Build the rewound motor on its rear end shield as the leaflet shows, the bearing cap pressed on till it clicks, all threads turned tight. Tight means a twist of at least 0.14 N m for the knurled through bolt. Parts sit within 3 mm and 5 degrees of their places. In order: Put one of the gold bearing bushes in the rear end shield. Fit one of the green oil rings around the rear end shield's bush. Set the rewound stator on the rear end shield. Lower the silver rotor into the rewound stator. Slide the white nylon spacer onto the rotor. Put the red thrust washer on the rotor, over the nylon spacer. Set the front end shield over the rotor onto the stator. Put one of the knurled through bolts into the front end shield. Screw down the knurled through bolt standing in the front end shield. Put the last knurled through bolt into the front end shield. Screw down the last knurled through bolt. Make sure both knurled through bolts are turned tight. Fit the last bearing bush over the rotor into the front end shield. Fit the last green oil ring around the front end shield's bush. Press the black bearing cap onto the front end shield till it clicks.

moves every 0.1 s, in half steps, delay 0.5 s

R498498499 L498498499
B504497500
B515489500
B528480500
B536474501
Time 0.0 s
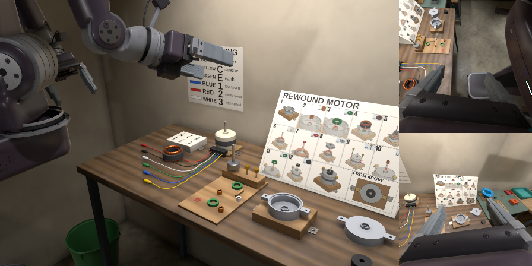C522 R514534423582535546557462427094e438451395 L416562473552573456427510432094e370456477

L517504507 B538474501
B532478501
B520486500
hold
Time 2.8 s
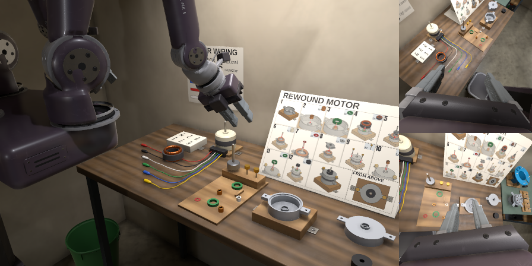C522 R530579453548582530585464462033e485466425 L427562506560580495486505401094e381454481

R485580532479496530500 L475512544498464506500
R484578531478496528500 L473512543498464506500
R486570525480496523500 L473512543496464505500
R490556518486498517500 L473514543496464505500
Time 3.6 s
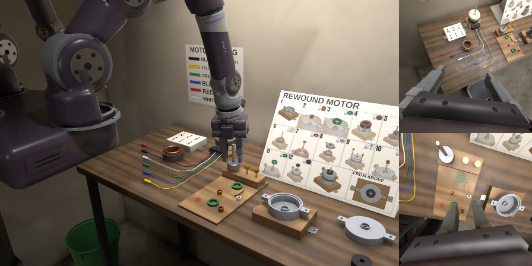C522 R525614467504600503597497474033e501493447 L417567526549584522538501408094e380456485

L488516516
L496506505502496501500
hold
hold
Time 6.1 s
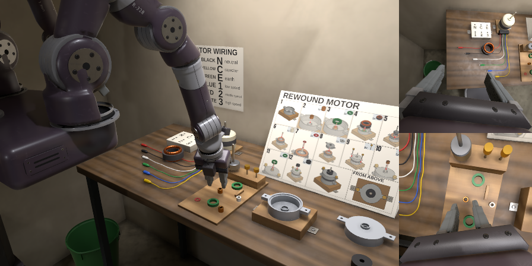C522 R514633470512592536594501466033e485516432 L410574537538587532565500424094e381461491

R513494552504494498500e519500536
R513498562504492498500e520506541
R511502555504492498500e514512533 Le502500501
R507506538e509514524
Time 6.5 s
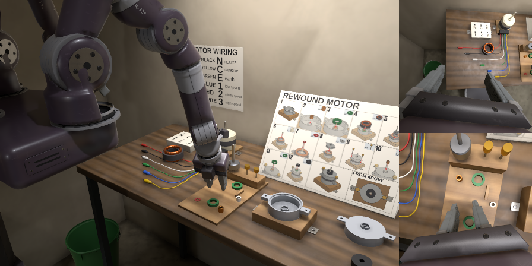C522 R514633471514591538594500466033e485516432 L411574537538587533565500424094e381461491

R504504517503498500500e505510510
hold
hold
hold
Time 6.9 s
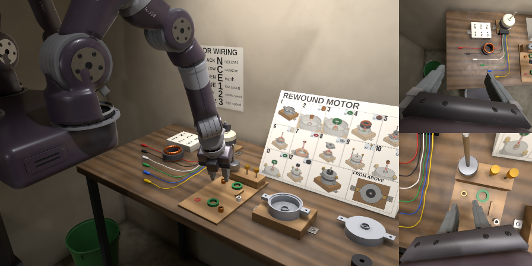C522 R516633482513590541595500470033e488517438 L411574538538587533565500424094e381461491

R500498500500500500488
R500502503
R502506504
R503506505
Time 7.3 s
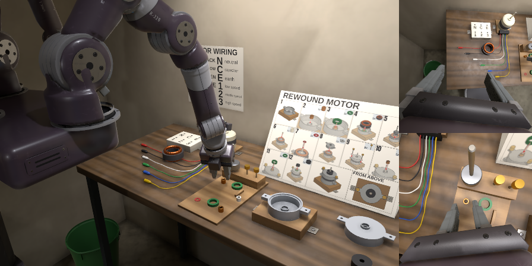C522 R517634485513590542596500472033e490519441 L411574538538587533565500424094e381461491

R502506507
R502506507
R502506504
R502506504
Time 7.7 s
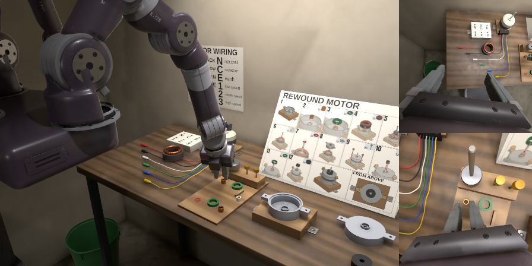C522 R518635486512590542596500472021e490519442 L411574538538587533565500424094e381461491

R502508504
R500510503
R500508503
R500508503
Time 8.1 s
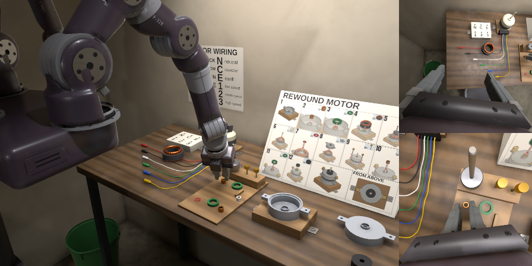C522 R518636488512590542596500472021e491521443 L411574538538587533565500424094e381461491

R502508501
R500510500
R500508500
R500506500
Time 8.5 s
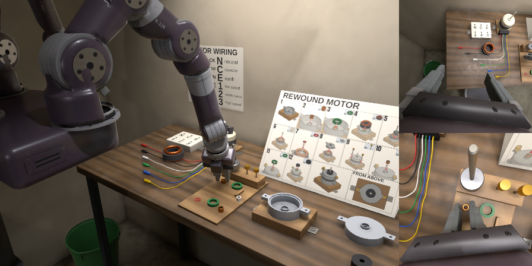C522 R519639489512590542596500472021e491524444 L411574538538587533565500424094e381461491

R498504499
R498498499
hold
hold
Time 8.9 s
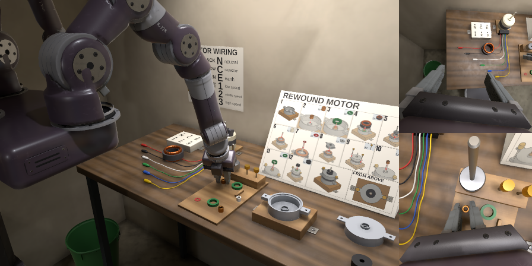C522 R519641490512590542596500472021e491526444 L411574538538587533565500424094e381461491

hold
hold
hold
R500494497
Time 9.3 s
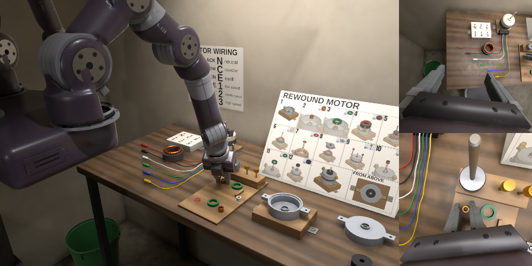C522 R519641490513590542596500472021e491526444 L411574538538587533565500424094e381461491

R498490499
R498490499
hold
hold
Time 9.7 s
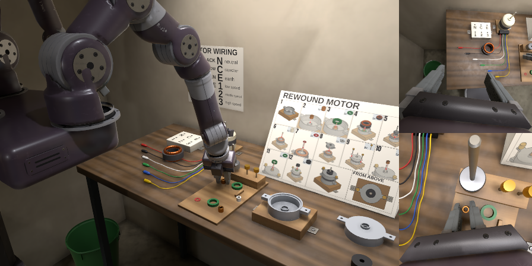C522 R519641490513590542596500472021e491526444 L411574538538587533565500424094e381461491

R500500500500500500479
hold
hold
hold
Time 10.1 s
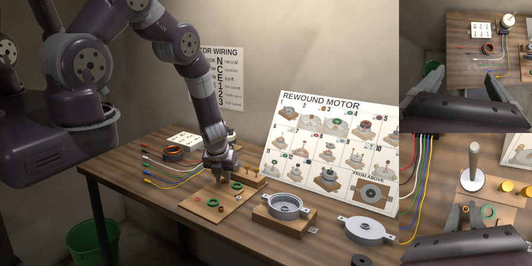C522 R519639489513590542596500472021e491525444 L411574538538587532565500424094e381461491

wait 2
R504480493500502500500
R510460485500504500500
R526452464500510500500
R543454445500516500500
R556460430500520500500
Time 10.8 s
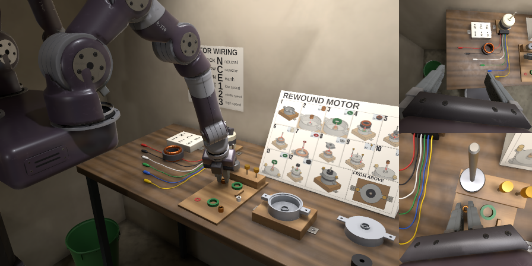C522 R519639490512590542596500472015e491525444 L411574538538587533565500424094e381461491

R563468422500524500500
R568474419500526500500
R568478419498526499500
R567484418498526499500
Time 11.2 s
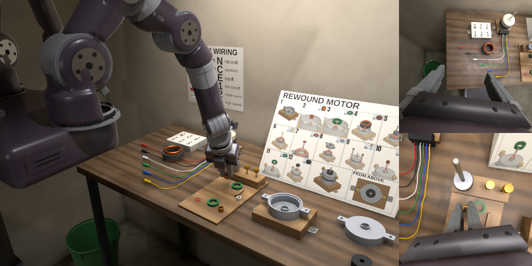C522 R525630483516590541594500465015e493516439 L410574538538587532565500424094e381461491

R568486416498526499500
R569492415500526500500
R567498418500526500500
R558506431498522499500
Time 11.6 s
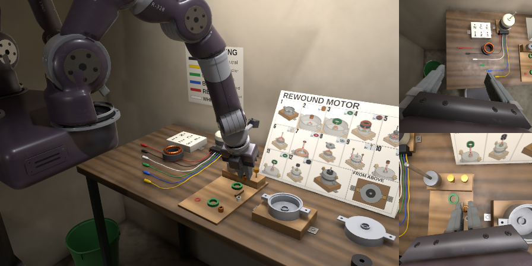C522 R539625466522590538586500449015e500510429 L411574538538587532565500424094e381461491

R543514448498516499500
R525526469
R509534487498504499500
R500522497
